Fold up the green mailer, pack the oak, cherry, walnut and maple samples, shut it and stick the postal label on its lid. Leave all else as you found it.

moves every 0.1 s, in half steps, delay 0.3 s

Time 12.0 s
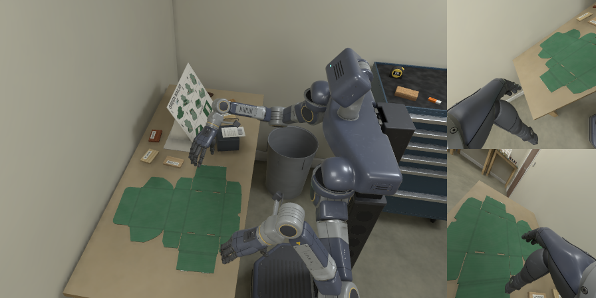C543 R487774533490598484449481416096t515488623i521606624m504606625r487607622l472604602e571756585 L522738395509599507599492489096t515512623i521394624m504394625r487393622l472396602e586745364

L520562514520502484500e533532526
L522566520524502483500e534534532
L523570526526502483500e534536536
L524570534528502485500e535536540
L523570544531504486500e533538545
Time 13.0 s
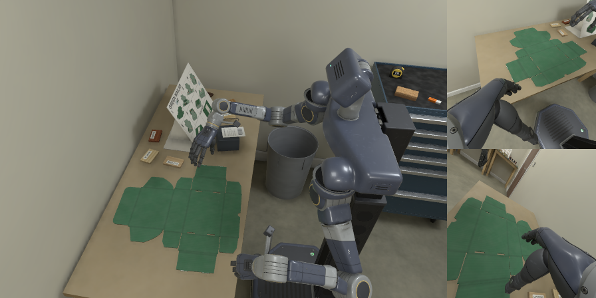C543 R487774533490598484449481416096t515488623i521606624m504606625r487607622l472604602e571756585 L532771407536582545593471477096t515512623i521394624m504394625r487393622l472396602e604763382

L501534599540508499500e504534568
L494522605539508504500e496532571
L488510608539508508500e488530572
L480498611539508510500e480528571
L474486612536508514500e472526570
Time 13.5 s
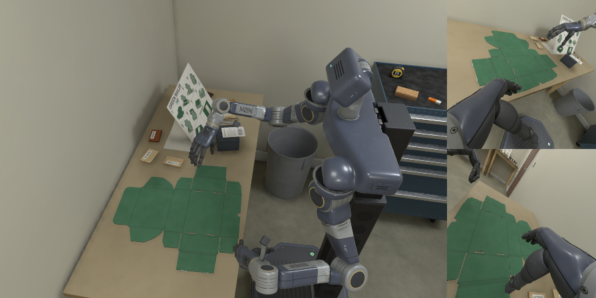C543 R487774533490598484449481416096t515488623i521606624m504606625r487607622l472604602e571756585 L535786433545555570589478460096t515512623i521394624m504394625r487393622l472396602e608773400

L468474610534510516500e463522567
L464462607532510518500e455518564
L459452601529510525500e448514558
L457448596524510534500
L458446589517512544500
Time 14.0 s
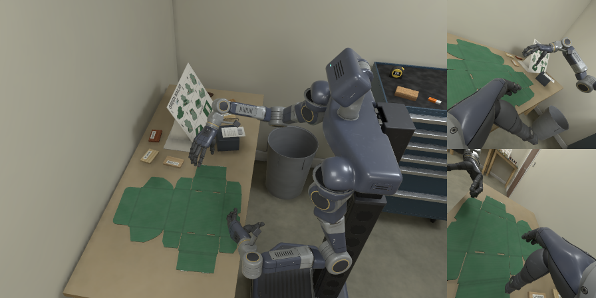C543 R487774533490598484449481416096t515488623i521606624m504606625r487607622l472604602e571756585 L529783464548532582586504449096t515512623i521394624m504394625r487393622l472396602e602780419

L461448583507512558500e430500538
L462452577500512570500e426496525
L459454567495512577500e419492517
L462456557494514571500e419488513
L465458542493514561500e420484503
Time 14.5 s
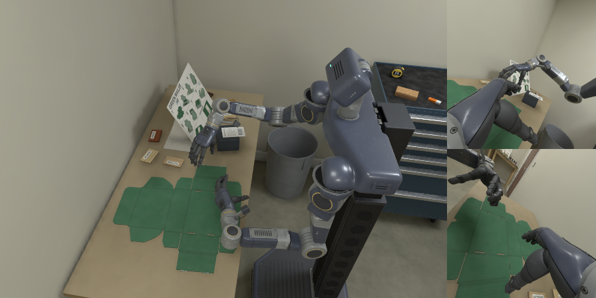C543 R487774534490598483449481416096t515488623i521606624m504606625r487607622l472604602e571756585 L517770491547533582570542443096t515512623i521394624m504394625r487393622l472396602e585782433

L469462530491514547500e423480493
R502498498 L472468517488514536500e426478484
L475476507483514530500e429474478
L474486499481512526500e432472471
L473494489479510525500e438468465
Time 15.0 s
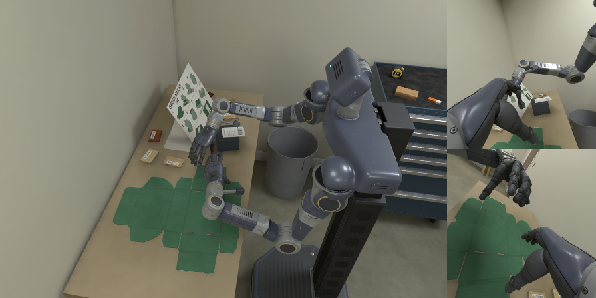C543 R487774534490598483449481416096t515488623i521606624m504606625r487607622l472604602e571756585 L507760504529560574529569433096t515512623i521394624m504394625r487393622l472396602e563779435

L472502481476510523500e443466460
L471510473474508521500e449464456
L472516467474506519500e454464453
L471520461474504515500e460464452
L471522455473504513500e465462454
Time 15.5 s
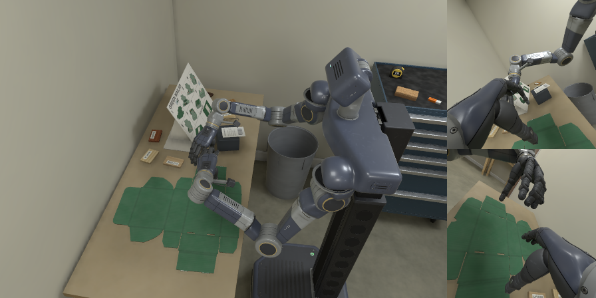C543 R487774534490598483449481416096t515488623i521606624m504606625r487607622l472604602e571756585 L498757503518580557500558418096t515512623i521394624m504394625r487393622l472396602e545771427

L470524449473502513500e471462455
L474526447473502511500e477462454
L476526446475500509500e479464458
L478524444477500507500e484468462
L480522446476500505500e486468465
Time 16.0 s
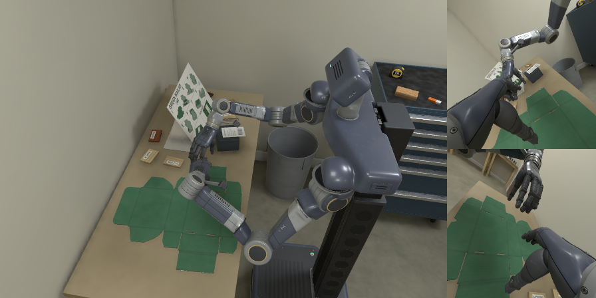C543 R487774533490598483449481416096t515488623i521606624m504606625r487607622l472604602e571756585 L489763493508593536490537408096t515512623i521394624m504394625r487393622l472396602e536761414

L484518449478498504500e488470467
L487516453482498504500e493474471
L489514457486498502500e495478476
L492512463488498501500e496482482
L495510470490500501500e496486486
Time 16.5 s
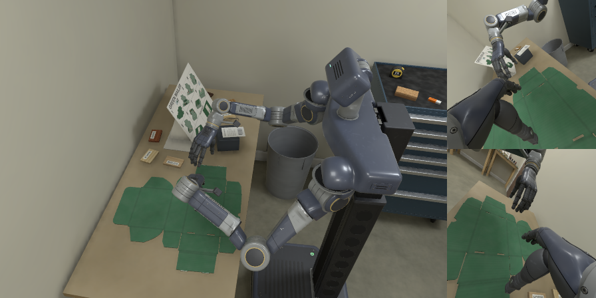C543 R487774533490598483449481416096t515488623i521606624m504606625r487607622l472604602e571756585 L482770478502599513488514402096t515512623i521394624m504394625r487393622l472396602e532752403

L498506480492500501500e495488491
L499502488
L501500494498500500500
hold
L502498500
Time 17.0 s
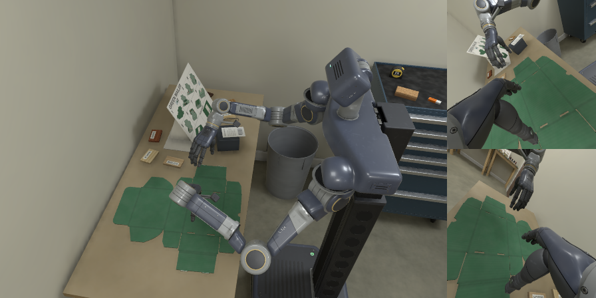C543 R487774533490598483449481416096t515488623i521606624m504606625r487607622l472604602e571756585 L479774467500600502489502401096t515512623i521394624m504394625r487393622l472396602e531748398

hold
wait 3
L504498500
hold
hold
hold
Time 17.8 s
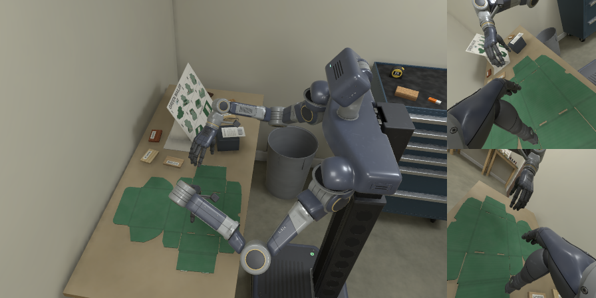C543 R487774533490598483449481416096t515488623i521606624m504606625r487607622l472604602e571756585 L479774466500600500489500401096t515512623i521394624m504394625r487393622l472396602e531748398

Ri499500500m500496500
Ri497500500m500476497r500484501l500495502
Ri496500500m501449480r500456492l502471507
Ri495500500m502445456r502438465l506442491
Rm502465456r503451448l507441464
Rm501487473r503477457l505466455
Rr501496479l501493467
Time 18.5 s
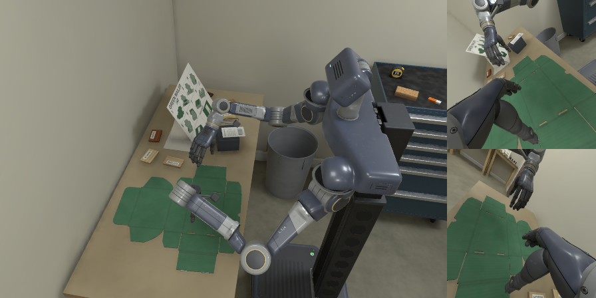C543 R487774533490598483449481416090t515488623i518606624m504580621r487588622l472596606e571756585 L479774466500600500489500401096t515512623i521394624m504394625r487393622l472396602e531748398

Rm500499495l500501486
Rr500501496l501500495
Rl500499497
Rr500500498
R494504501t500505502i500490502r500500499l500500499 L503508506t500495501i500504501m500505500r500505500l500503502
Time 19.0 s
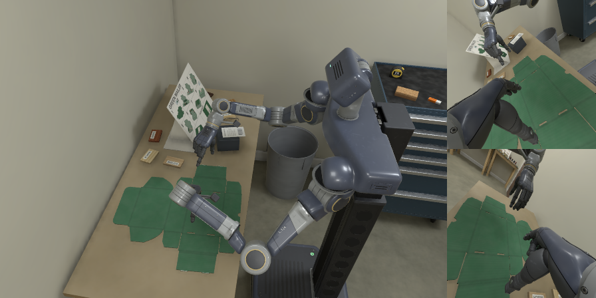C543 R487774533490598483449481416072t515488623i515605624m506544579r490539570l478540563e571756585 L479774466500600500489500401096t515512623i521394624m504394625r487393622l472396602e531748398

R460520507t500512501i500483498 L504546532t500489501i500512501m500512500r500512500l500509505
R425538511t500511501i500484497 L502584556500498500500t500489501i500512501m500512500r500512500
R409548514500498502500t500511499i500487489 L502598552t500494500i500506500m500510500r500510500l501508504
R415550514t500509495i501489485 L502592534t500495500i500504500l501503501
R431554510t500512488i500496492 L504584516t500494501m500501500l500503501e514522517
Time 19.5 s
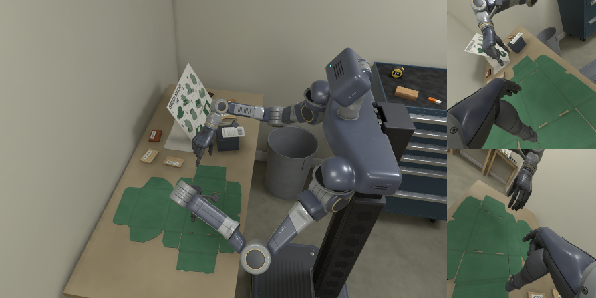C543 R483776534491598484449481416062t515493624i515595625m506544575r490540567l479539559e569756584 L480779469500600500489500401093t515507624i521400626m504399625r488399622l472399604e531750400

R449560508t500512484i500497493 L504572504t500483501i500509501m500503500e511516509
R472568503t501510493i500497498r500500499 L504550498t500496500i500501500m500502500
R490566501t500511502i502487493m500499497r500500497l500500498 L502530500t500490500i500504500m500504500
R502540500t500500499i500499499m500499500r499500500l500500501 L500520500t500508499i500497499m500499500
Rt500503495i501498499m500500499r499500500l501500500 L502516500
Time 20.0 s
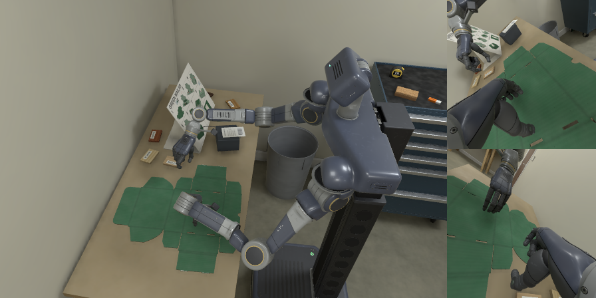C543 R462792537491598483450481415035t516512614i515580611m506544575r490540566l479539559e553751577 L480803477501600500490500401070t515494625i521410626m504408625r488408622l473410609e535757406

Rt500496494i499506502m500500501r500500501l500500501 Lt499509499m500498500
Rt500498496 Lt499509499
Lt500507499
Lt500505500m500498501
R500498500i500501500 Lm500497501
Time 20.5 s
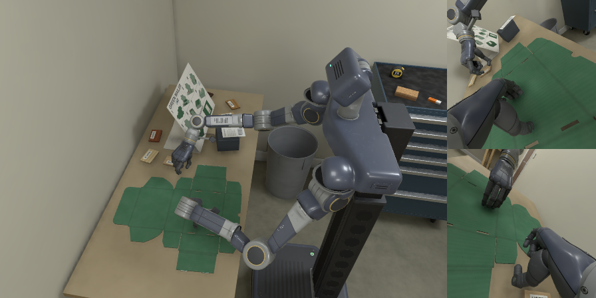C543 R461800538490598483450480416025t516519608i517574607m506544573r490540566l479539559e553753574 L479808478500600500490500401068t515493624i521410625m504411625r488408622l473411609e535758407

hold
hold
Re496510484 Lt500501500
Re497520470
Re496522466 Lm500497501
Re494520466 Lt500499500m500496501
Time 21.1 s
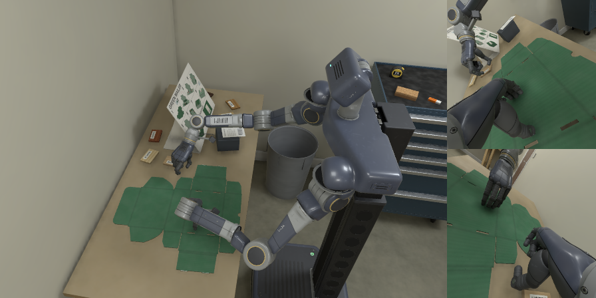C543 R461801538490598483450481416029t516516607i516578608m506543574r490540566l478539559e552753574 L479808478500600501490501400075t515499624i521410625m504410625r488408622l473411609e536759407

Re494518466 Ll500497499
Re492514465
Re492512465 Lm499496502
Re490510465 Lt500499500
Re490508465
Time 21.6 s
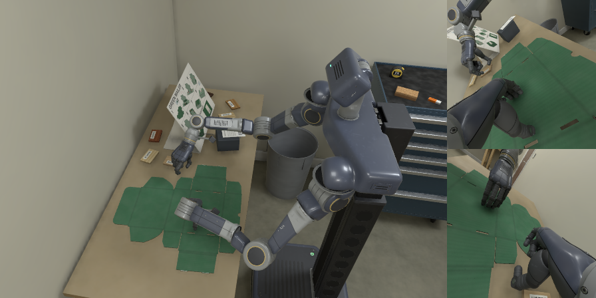C543 R461800538490598483450480416029t516516607i516578608m506543574r490540566l478539559e552759565 L479808478500600501490501400074t515499624i521410625m504410625r488408622l473410609e536759407

Re488506467
Re488504467 Lt500499500
hold
hold
hold
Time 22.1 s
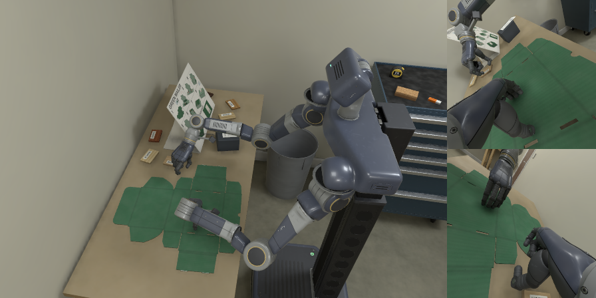C543 R461800538490598483450481416029t516516607i516578608m506543574r490540566l478539559e550762556 L479808477500600501490501401074t515498624i521410625m504409626r488408622l473408608e536759407

R499520494 L502516500
R499542488 L502520500t500498500
R500552484
R498548484
R496530486 Lm499495500
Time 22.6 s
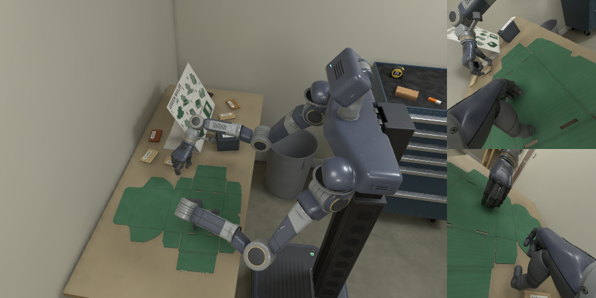C543 R460802537490598484450481416029t516516607i516578608m506543574r490540566l478539559e550763553 L479808477500600502490502401074t515498624i521410625m504410626r488408622l473408608e536759407

R497508488
R499502488 Lt500496501m499495501
R499500488
R501496490 Lt499496501
R501490492 L504520498
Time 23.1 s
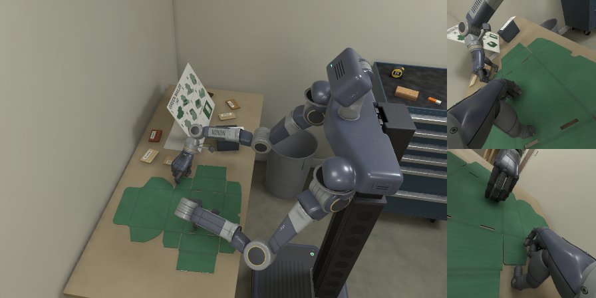C543 R460811533490598484450481416029t516516607i516578608m506543574r490540566l478539559e550763551 L479808478499600501490501401074t515499624i521410625m504410625r488408622l473408608e536758407

R499480492 Lt499495500i500499500
R499470492
R499466488t502502499 Lt499494500m499494501
R498464484 Lm499494502
R500466480
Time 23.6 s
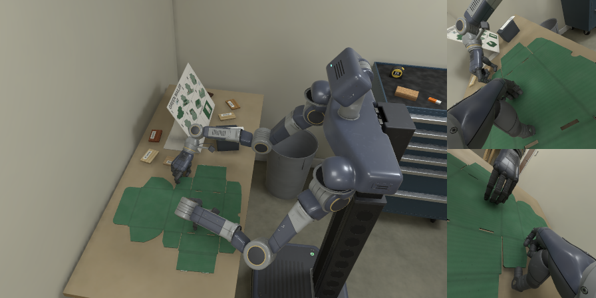C543 R460809533490598484450481416031t515515607i516578608m506543574r490540566l478539559e550764550 L479808478499600501490501401074t515499624i521410625m504410625r488408622l473408608e536758407

R500474482t502502499 Lt499494501
R500496500t502502499
R502518520
R503544530
R503558524t500499500 Lt499494500
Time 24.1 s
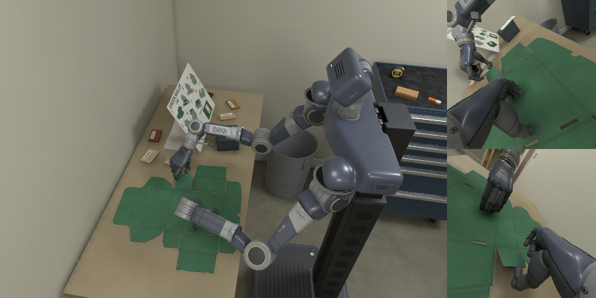C543 R460801530490598484450481416030t515516607i516578608m506543574r490540566l478539559e550763550 L479808477499600501490501401074t515498624i521409625m504409625r488408622l473408608e536759407

R499542494t499499501
R496514466
R496492466t499499500
R498478478
R497466476 Lm498496501
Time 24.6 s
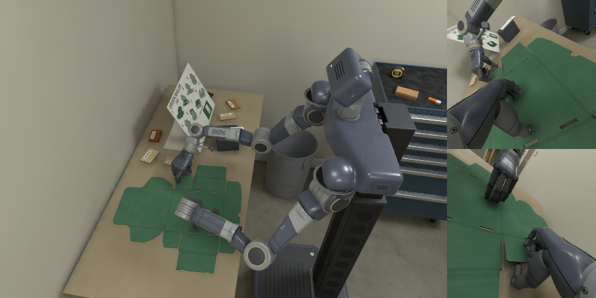C543 R460811533490598483450481416029t517517607i516578608m506543574r490540566l478539559e550763551 L479808477499600501490501401074t515497624i521409625m504409625r488408622l473408608e536759407

R498460468
R497460458
R494464448
R493476442
R493490440 Lm499496502
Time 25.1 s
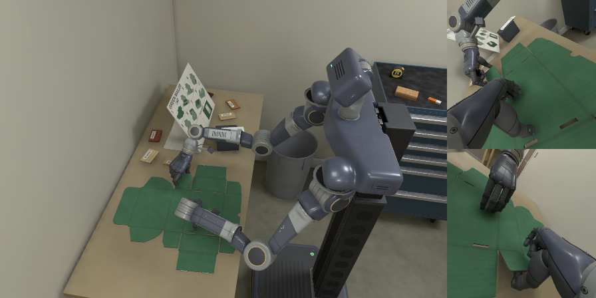C543 R459804525490598484450481416030t516516607i516578608m506543574r490540566l478539559e550764548 L479808477499600501490501401074t515497624i521409625m504409625r488408622l473408608e536759407

R495506442
R496518444 Lt500494501
R497530452
R496536462
R497536474
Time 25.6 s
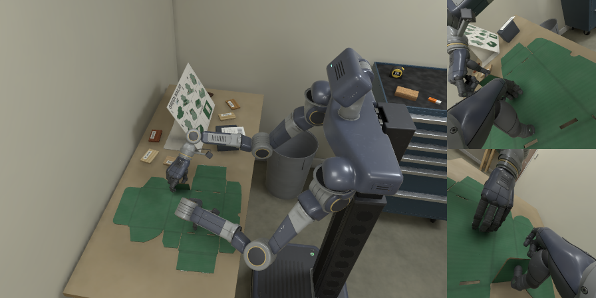C543 R458799511490598484450481416030t516516607i516578608m506543574r490540566l478539559e549764543 L479808477499600501490501401074t515497624i521409625m504409625r488408622l473408608e536759407

R498530484
R499520494 Lt500494500
R500510498
hold
Lm499496501
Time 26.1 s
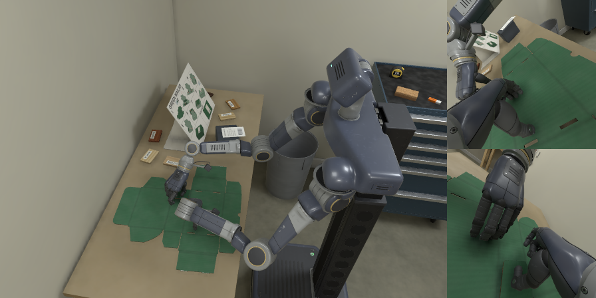C543 R457808500490598484450481416030t516516607i516578608m506543574r490540566l478539559e548764539 L479808477499600501490501401074t515497625i521409625m504409626r488408622l473408608e536759407

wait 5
Rt500499500
hold
R500498502
R503468512
R508434521
R515420526 Lm499497501
R523424530
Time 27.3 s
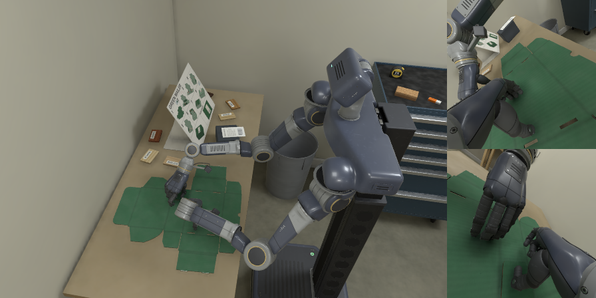C543 R457808500490598484450481416030t516516607i516578608m506543574r490540566l478539559e548764538 L479808477499600501490501401074t515497624i521409625m504409625r488408622l473408608e536759407

R544442537t500501500
R567462545500502498500
R582482549500504498500
R590498548 Lt500493500
R592504548500502498500
